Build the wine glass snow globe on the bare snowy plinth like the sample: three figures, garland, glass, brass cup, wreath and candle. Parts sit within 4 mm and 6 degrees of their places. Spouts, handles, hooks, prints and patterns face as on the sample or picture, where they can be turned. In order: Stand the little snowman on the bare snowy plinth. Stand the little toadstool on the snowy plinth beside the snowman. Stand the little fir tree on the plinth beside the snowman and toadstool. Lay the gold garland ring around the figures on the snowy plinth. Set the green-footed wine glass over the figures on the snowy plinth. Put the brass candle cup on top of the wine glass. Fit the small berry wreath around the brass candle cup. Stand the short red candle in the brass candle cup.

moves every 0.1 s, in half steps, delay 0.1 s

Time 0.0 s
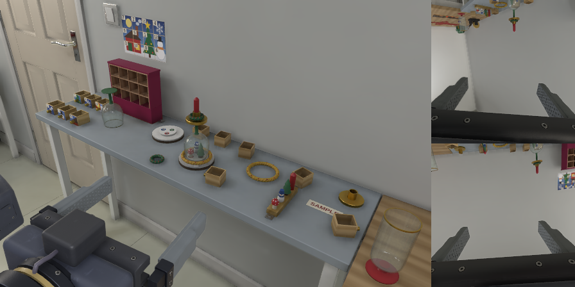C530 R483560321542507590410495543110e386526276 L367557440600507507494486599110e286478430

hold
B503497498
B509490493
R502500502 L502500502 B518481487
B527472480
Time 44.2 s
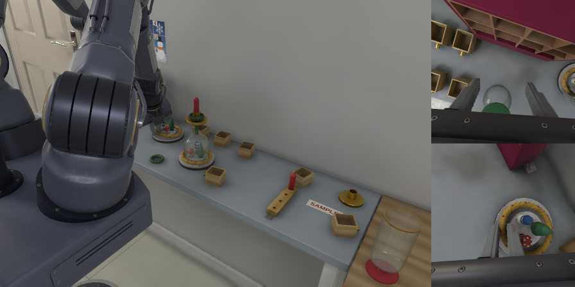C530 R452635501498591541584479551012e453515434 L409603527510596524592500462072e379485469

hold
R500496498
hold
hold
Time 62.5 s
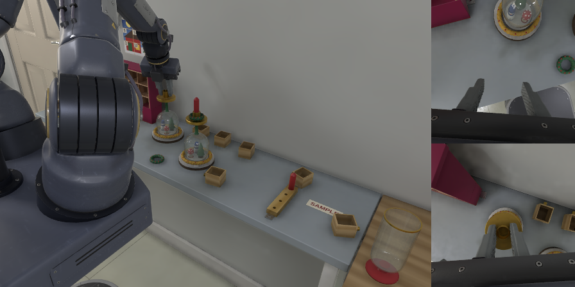C530 R462602506508593537598500479021e440501424 L427620489527595518556500417059e397488468

R500500496
hold
L500498498
R500496498
R500486498
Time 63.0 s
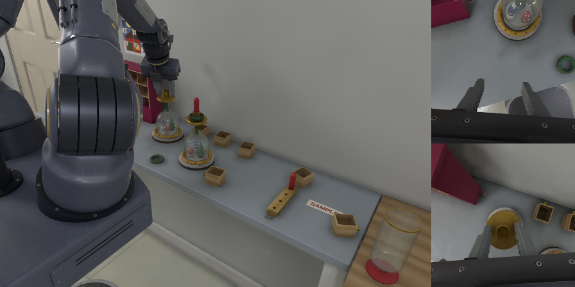C530 R462602506508593537598500479036e440501424 L427620489527595518556500417059e397488468

R500474498
R504462494
R510454490500502500496
R528466474500506500500 L510494490
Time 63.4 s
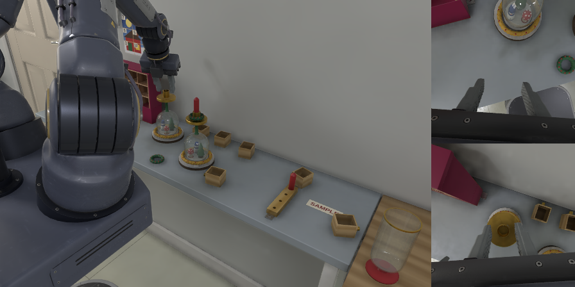C530 R462596506508593537598500479036e440497420 L427620489527595518556500417059e397488468

R550484457498510500500 L522488480
R571498443498514500500 L544484464
R581506433498516502500 L565482451
R583510431498516502500e538480484 L577488441
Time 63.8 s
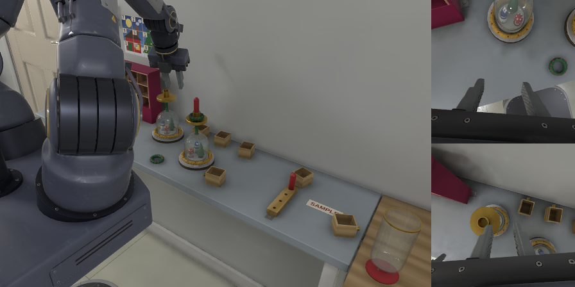C530 R474593496511593535596500471032e447491416 L434617484527595518556500417059e405485460

R585510429498516500500 L581496437
R585512427498516500500 L583514435
R583510429500516500500 L577532441
R583512431500516500500 L561550453
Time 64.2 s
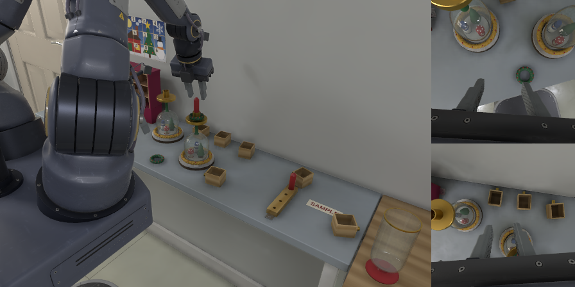C530 R493596481514594533592501460032e457487412 L451619471527595518556500417059e422489446

R581514431498516500500 L540560466
R579518431498516500500 L520554482
R579520431500514500500 L506538494
R579520431500514498500 L500520498
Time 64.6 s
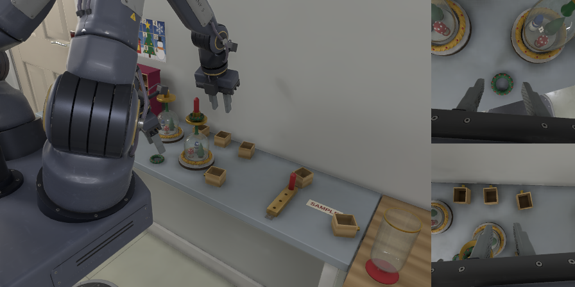C530 R511600467517594530586501449032e470485408 L459630465527595518556500417059e435499443

R579522429500516498500
R579526429500516500500 L498500500
R577526431500514500500e562514485
R577526431498514500500e560516483
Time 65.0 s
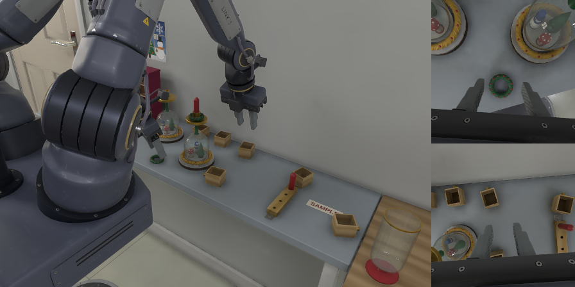C530 R528605452521594528580501440032e484487404 L459632465527595518556500417059e435500443

R577528431498514500500e568518475
R577528431500514498500e570520471
R575530431500512498500e568522469
R565534441500508498500e564528471
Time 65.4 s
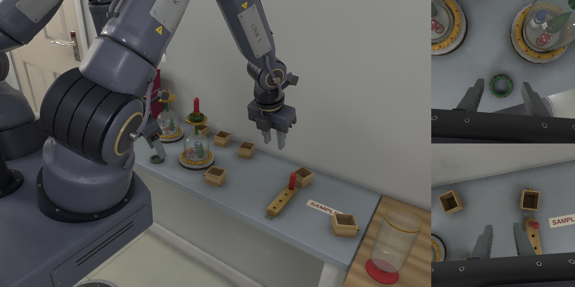C530 R545612437524594525573500432032e499491397 L459632465527595518556500417059e436499443

R551540455500506500500e560534475
R528540472e546532487
R510532490e530526498
R498520498e516516502
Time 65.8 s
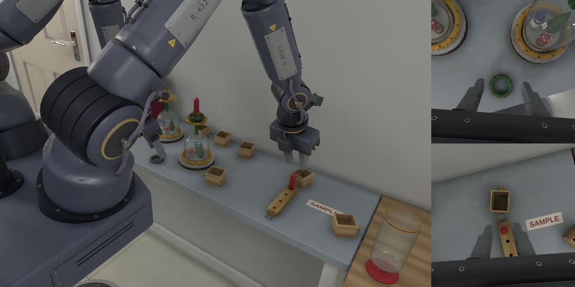C530 R555619429524594525571500429032e508496394 L459632465527595518556500417059e435500443

Re506506502
hold
hold
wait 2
R496498500 L496498500
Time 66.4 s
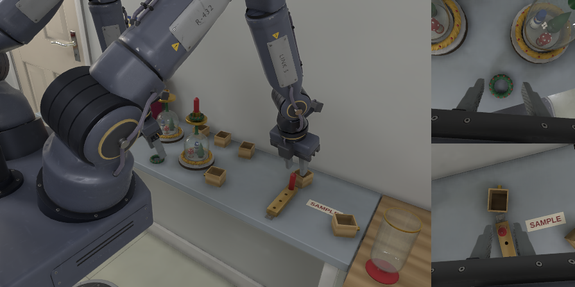C530 R555622429525594525571500430032e510498394 L459632465527595518556500417059e436500443

R494498502 L496498502
hold
hold
hold
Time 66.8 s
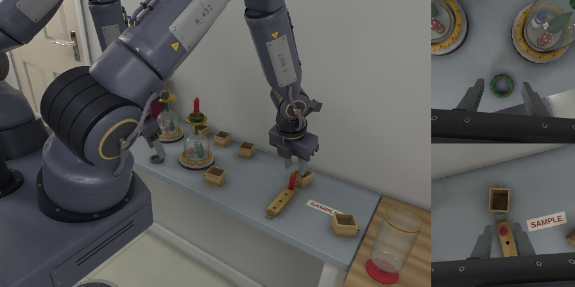C530 R554622429525594525571500429032e509498394 L459632465527595518556500417059e435499444

L498514500
L496530500498502500500
L496532500
L498524500500500500500
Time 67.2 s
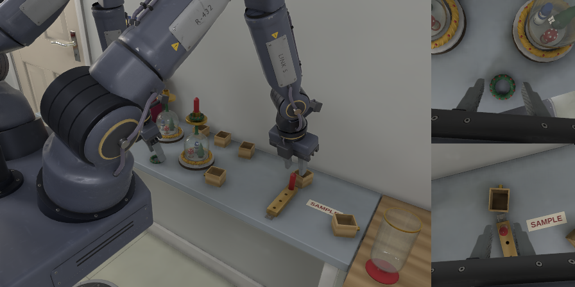C530 R554622429524594525571500430032e509498394 L459636466527595517555500417059e437502445

L498514498
hold
hold
L498498500500500500485
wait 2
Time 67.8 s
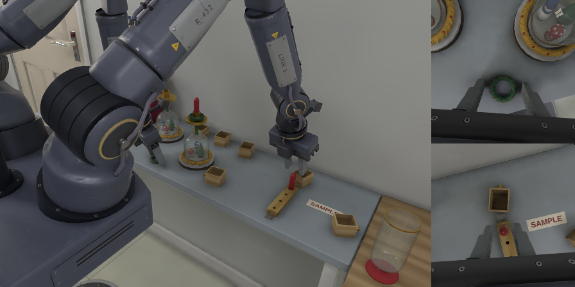C530 R554622429525594525571500430032e509498394 L459639466526595518555500417059e439506446

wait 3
L498500500500500500497
hold
L498498500500500500496
L498488500500500500508
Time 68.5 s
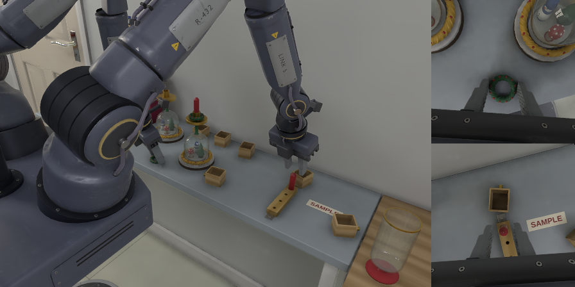C530 R554622429525594525571500430032e509498394 L459639466526595518555500417045e439505446

L498474500
L498454508
L500436518
L502422536500498500500
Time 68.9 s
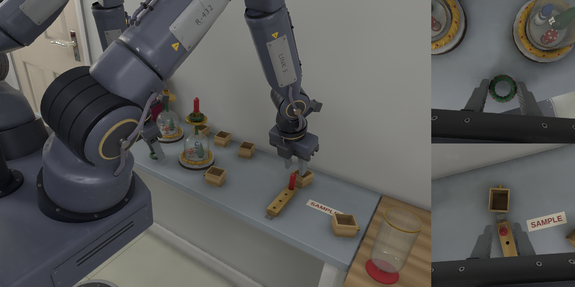C530 R554622429524594525571500430032e509498394 L459634466526595518555500417045e435501446

L503416550500496500500
L505412560500496500500
L503416562500496500500
L505416566500494500500e420466527
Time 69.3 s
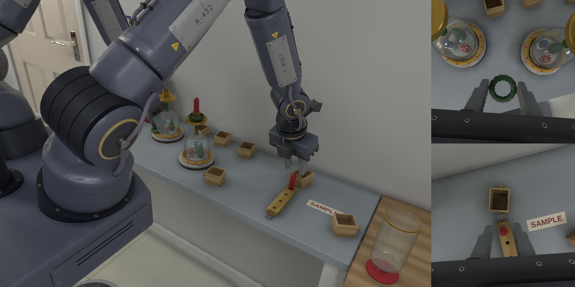C530 R554622429524594525571500430032e509498394 L460614478526595518557500418045e414485451

L505420568500494500500
L505424572502494500500
L507428574502496498500
L507440568500496498500
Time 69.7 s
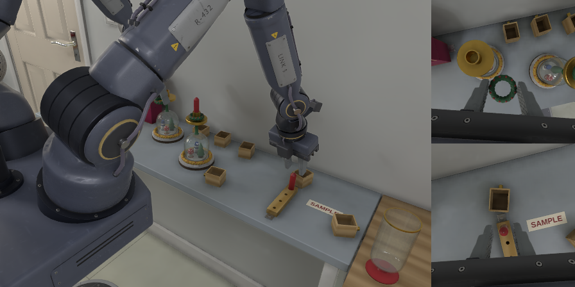C530 R554622429525594525571500430032e509498394 L461597493525595520561500421045e401482455

L505454562500494500500
L504484544
L502508528
L500526512
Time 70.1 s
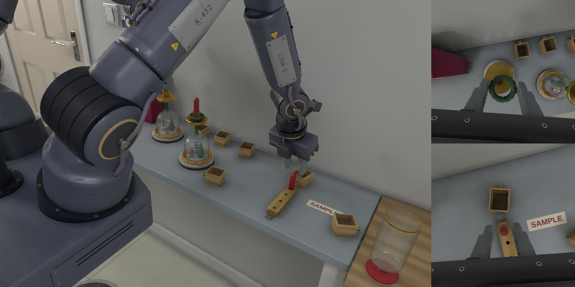C530 R554622429525594525571500430032e509498394 L462590505525595520563500422045e399483459

L500528502
L498516500
hold
L498500498
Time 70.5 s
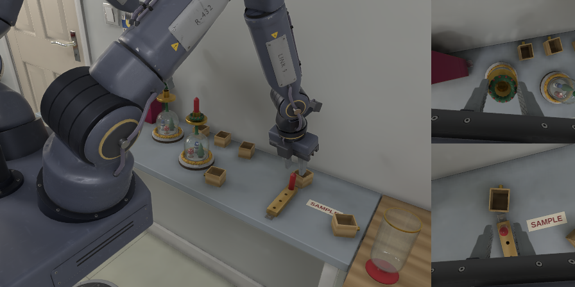C530 R554622429525594525571500430032e509498394 L462595506525595520563500422045e401485461

hold
hold
L498500500
L498502500
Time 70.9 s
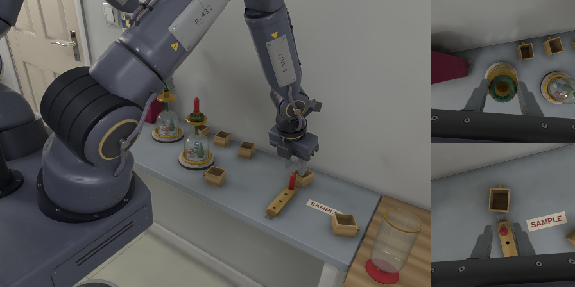C530 R554622429525594525571500430032e509498394 L462595506525595520563500422045e401485461

L498506498500498498500
L498510498
L498510498
L498510500
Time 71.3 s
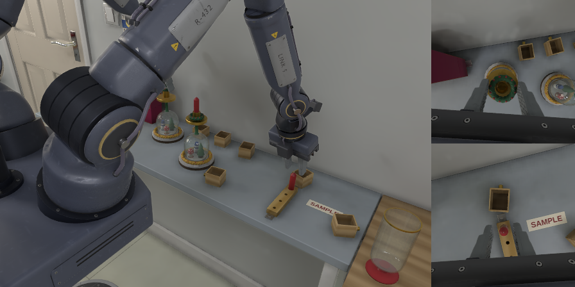C530 R554622429525594525571500430032e509498394 L462597506525595520564500423045e402486461

L498510500
L498510498
L498510498
L498510498
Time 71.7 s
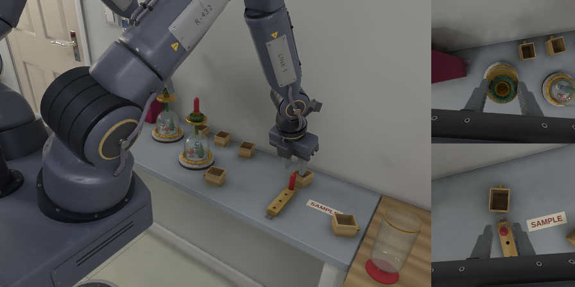C530 R554622429525594525571500430032e509498394 L462599506525595520564500423045e404487462

L498510500
L498510500
L498508500
L498506498
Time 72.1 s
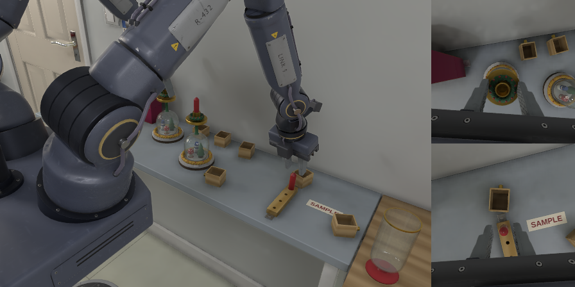C530 R554622429525594525571500430032e509498394 L462601506525595520564500423045e404488463

L498506498
L498504500
L498502500
L498498498
hold
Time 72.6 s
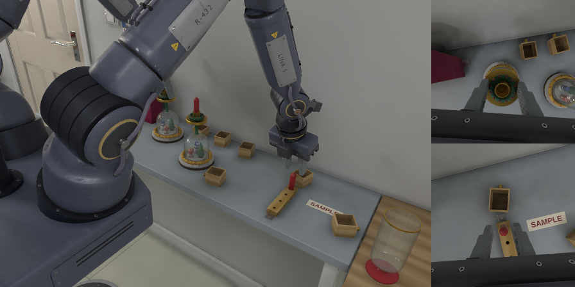C530 R554622429525594525571500430032e509498394 L462602506525595520564500423045e405488463

hold
L498498500
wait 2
R498508500 L498498500500500500510
R500518500
R500526500502500498500
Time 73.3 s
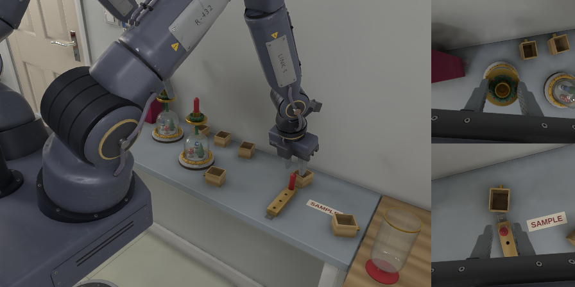C530 R554623430525594525571500430032e510498394 L462602506525595520564500423045e405488463

R500526498
R498522498
R498514500
R498508500
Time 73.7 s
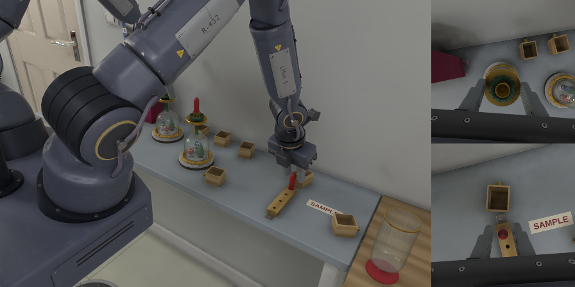C530 R554629430525593525571500430032e514503394 L462602506525595520564500423055e405488463

R500500498
hold
R498498500500500500479
R498498500
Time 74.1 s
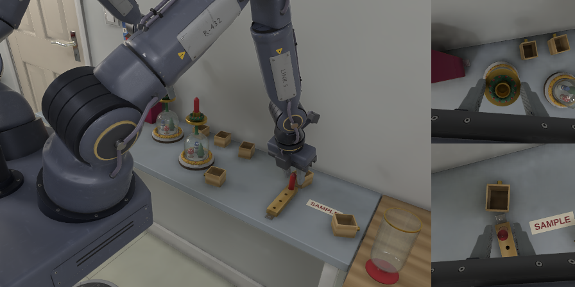C530 R555629429525593525571500430032e515503394 L462602506525595520564500423055e405488463

hold
hold
hold
hold
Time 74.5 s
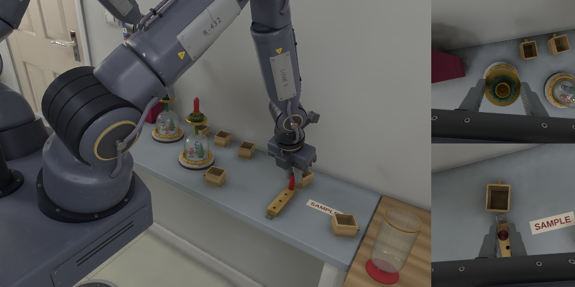C530 R555629430525593525571500430014e514503394 L462602506525595520564500423055e405488463

hold
R498486500500500500496 L498488500
R496472500500500500505 L498472498
R490456508500498500500 L496448496
R476446520500494500500 L488434492
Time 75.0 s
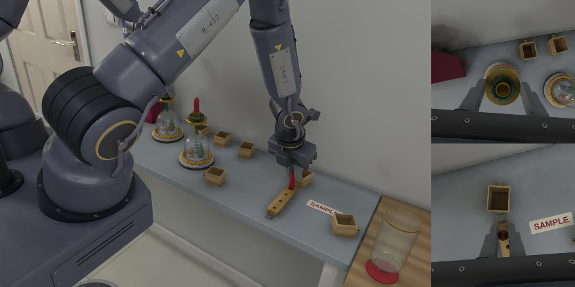C530 R554626430525593525571500430014e511499394 L462599506525595520564500423055e402485461

R456446540498490500500 L470430478500498498500
R435452555498486500500 L448438461500496498500
R423454567498486502500 L429454447502494500500
R421458567498484502500 L417474437502492500500
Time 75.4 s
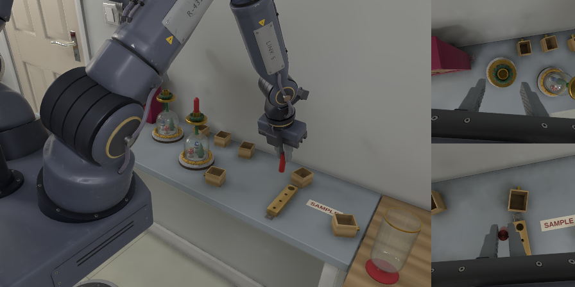C530 R546616438523594526576500435014e501493398 L456586501526594521565499424055e393479455

R423460567500484500500 L413492433500492500500
R421460569500484500500 L411504431500494500500
R421458571500482500500 L415514433500496500500
R423458569500482500500 L425518441
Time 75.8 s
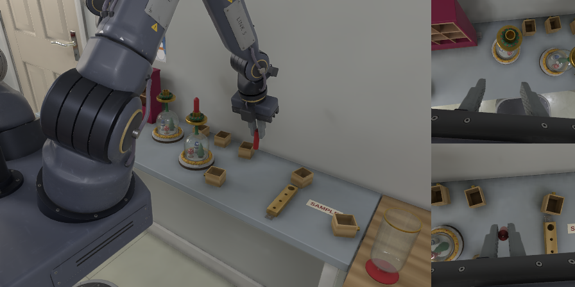C530 R527606454519594528584500445014e481487405 L436584486525594523569500427055e374472442

R421460569500482502500 L444518455
R421462567500484502500e434496519 L466514472
R423462567500484500500 L484508486
R421462567500484500500
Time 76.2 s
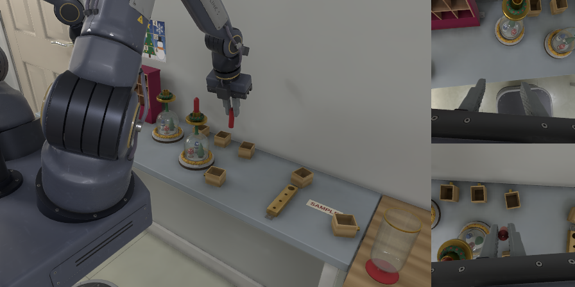C530 R510598469514594530590500456014e467485409 L426587477525594523569500428055e368471439

R419464567500484500500
R419466565502482500500
R417466567502482500500
R419470565502482500500
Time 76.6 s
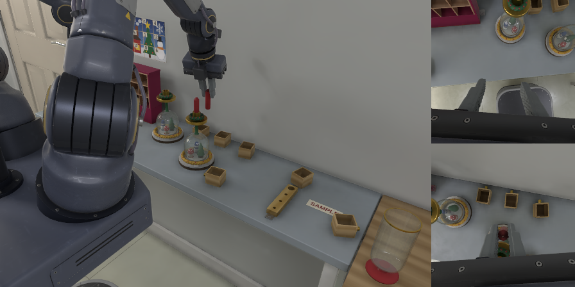C530 R492590484511594532595500468014e456486411 L425587477525594523569500428055e368471439

R413470567502482500500
R415470563502484500500
R419468561502484500500
R421472557502484502500e466522520
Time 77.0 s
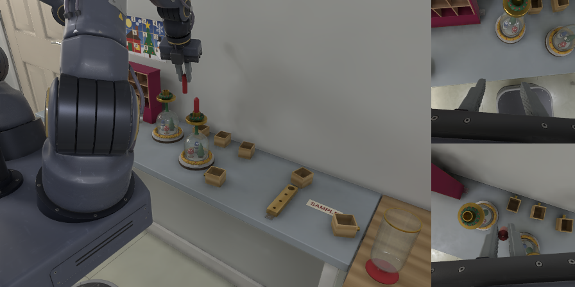C530 R476585496508594533598500479014e450488413 L425587477525594523569500428055e368471439

R439488545502490502500e472524522
R456504534502494500500
R476518518
R492526504
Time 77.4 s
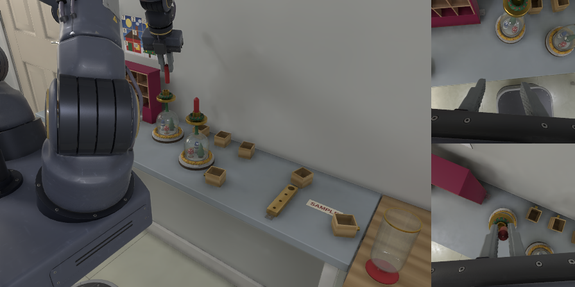C530 R462583507504594534599500488014e443494418 L425587477525594523569500428055e368471439

R500518498
hold
hold
hold
hold
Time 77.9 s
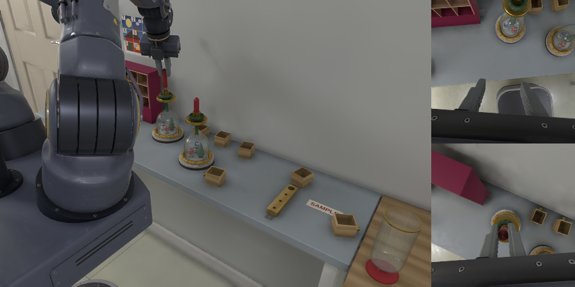C530 R461586508504594535599500488014e443495419 L425587477525594523569500428055e368471439

R502498496
R504498496 L502500496
R504498496
hold
hold
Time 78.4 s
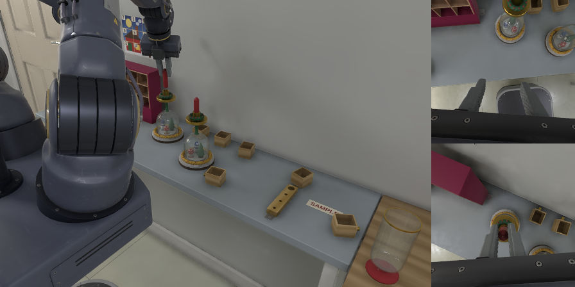C530 R462586507504594535599500488014e444495419 L426588477525594523569500428055e369471439

hold
R500508496
R500516496
R500518498
R500516498
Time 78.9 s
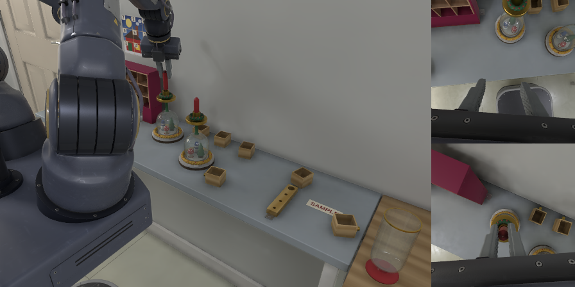C530 R462588507504594535599500487014e444496420 L426588477525594523569500428055e369471439

R500516498
R500518496 L500498496
R500522496
R500524496
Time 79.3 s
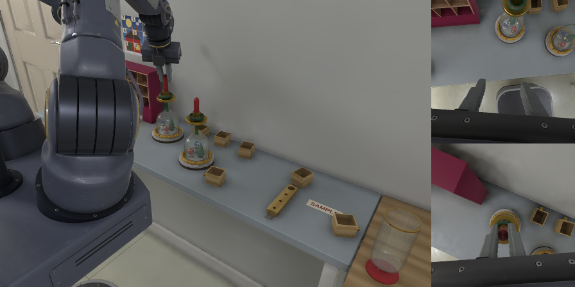C530 R462591507504594535599500487014e444496421 L426587477525594523569500428055e369471439

R500524496
R500522496
hold
R500516494
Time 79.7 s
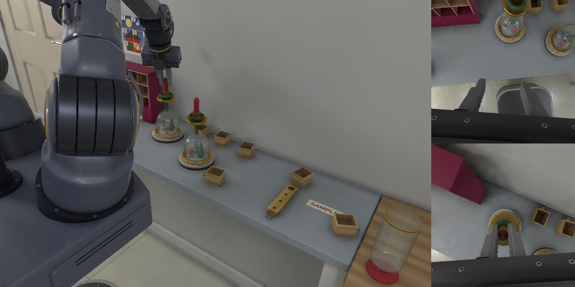C530 R462593507504593535599500487014e444497422 L426587477525594523569500428055e369471439

hold
hold
R500508496
R500500496498500500511
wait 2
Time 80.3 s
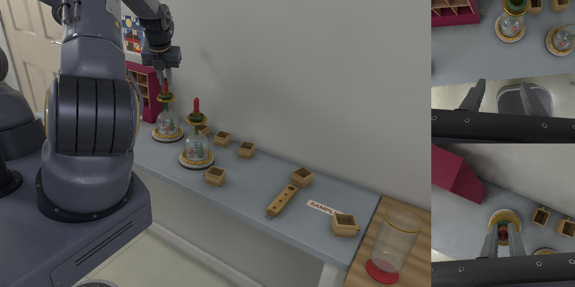C530 R462593507504594535599500487014e444497421 L426588477525594523569500428055e369471439

hold
R500494498
R500484498
R500470498
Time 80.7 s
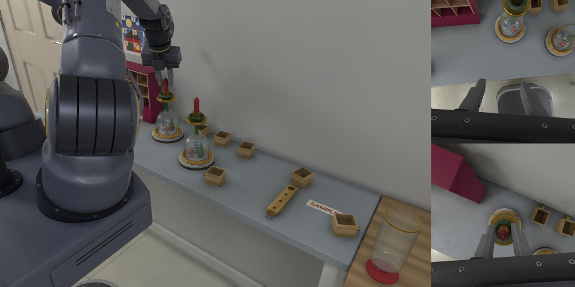C530 R462593507504594535599500487025e444497421 L426587477525594523569500428055e368471439

R500450496
R500434490500500500525
R498432466
R497440438
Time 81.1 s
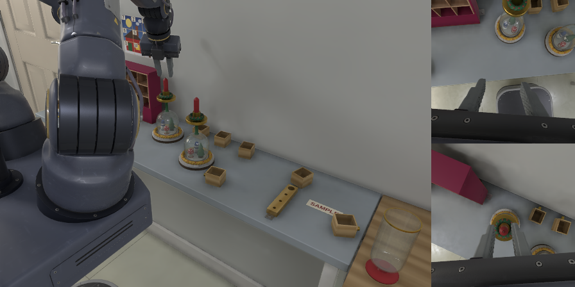C530 R462582506504594535599500487026e444491415 L426588477525594523569500428055e368471439

R497460416
R497478408e491452430
R497496428
R499504452
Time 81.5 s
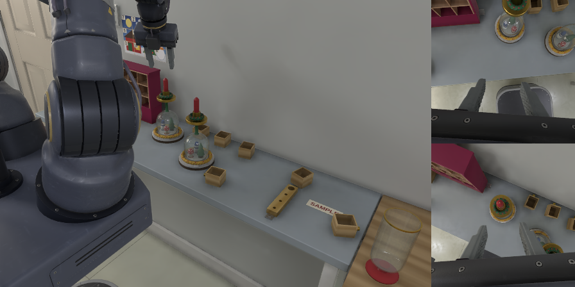C530 R461575491504594535599500488050e443482403 L426587477525594523569500428055e368471439

R500504476
hold
hold
hold
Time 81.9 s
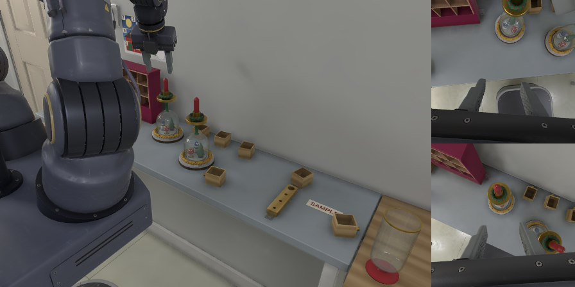C530 R461575485504594535599500487050e443479399 L426588477525594523569500428055e369471439

hold
hold
hold
hold
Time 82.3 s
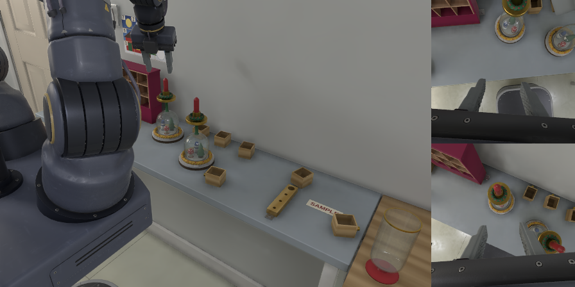C530 R461575485504594535599500487050e443480399 L426587477525594523569500428055e369471439

hold
hold
hold
hold
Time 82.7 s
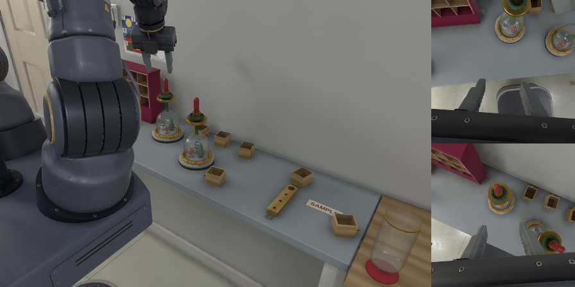C530 R461576485504594535599500487050e443480399 L426587477525594523569500428055e369471439

done
